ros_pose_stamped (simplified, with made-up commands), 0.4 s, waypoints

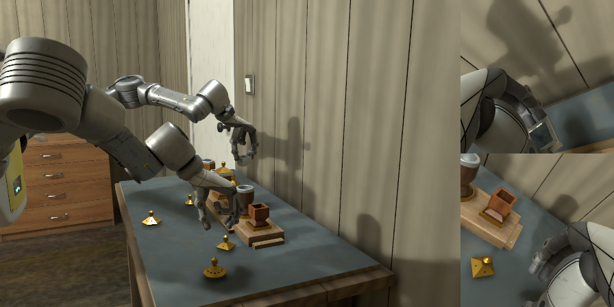R 592 -301 944, 1 0 -100, 100 -8 1, 35, tips 14 25 134, 26 76 135, 7 76 135, -11 44 71. L 794 26 1024, 0 0 -100, -96 -26 0, 35, tips 14 -23 135, 26 -74 135, 7 -74 135, -11 -46 60. Base. Camera 335 -1102 1295, 33 92 -21, 94 -34 -1
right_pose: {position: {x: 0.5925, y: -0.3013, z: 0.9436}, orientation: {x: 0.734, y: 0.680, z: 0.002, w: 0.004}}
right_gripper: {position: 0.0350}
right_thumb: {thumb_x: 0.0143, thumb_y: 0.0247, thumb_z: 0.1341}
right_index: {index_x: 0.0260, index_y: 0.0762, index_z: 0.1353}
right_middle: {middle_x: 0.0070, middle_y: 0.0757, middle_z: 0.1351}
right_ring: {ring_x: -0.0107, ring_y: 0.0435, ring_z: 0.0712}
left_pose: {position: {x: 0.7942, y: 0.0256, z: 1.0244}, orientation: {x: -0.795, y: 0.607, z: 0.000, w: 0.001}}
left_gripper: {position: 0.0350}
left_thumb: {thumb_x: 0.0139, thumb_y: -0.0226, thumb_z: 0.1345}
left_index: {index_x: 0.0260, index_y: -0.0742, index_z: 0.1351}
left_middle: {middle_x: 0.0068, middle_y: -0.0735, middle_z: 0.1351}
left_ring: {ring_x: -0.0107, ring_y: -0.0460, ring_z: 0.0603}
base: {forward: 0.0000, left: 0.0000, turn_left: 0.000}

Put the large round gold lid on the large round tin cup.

right_pose: {position: {x: 0.5670, y: -0.3473, z: 0.9096}, orientation: {x: 0.708, y: 0.706, z: -0.002, w: -0.001}}
right_gripper: {position: 0.0356}
right_thumb: {thumb_x: 0.0140, thumb_y: 0.0246, thumb_z: 0.1340}
right_index: {index_x: 0.0259, index_y: 0.0760, index_z: 0.1362}
right_middle: {middle_x: 0.0070, middle_y: 0.0759, middle_z: 0.1349}
right_ring: {ring_x: -0.0107, ring_y: 0.0436, ring_z: 0.0706}
left_pose: {position: {x: 0.7691, y: -0.0717, z: 1.0244}, orientation: {x: -0.751, y: 0.661, z: 0.001, w: -0.001}}
left_gripper: {position: 0.0204}
left_thumb: {thumb_x: 0.0146, thumb_y: -0.0322, thumb_z: 0.1327}
left_index: {index_x: 0.0256, index_y: -0.0707, index_z: 0.1343}
left_middle: {middle_x: 0.0068, middle_y: -0.0695, middle_z: 0.1344}
left_ring: {ring_x: -0.0107, ring_y: -0.0452, ring_z: 0.0610}
base: {forward: 0.0000, left: 0.0002, turn_left: 0.000}
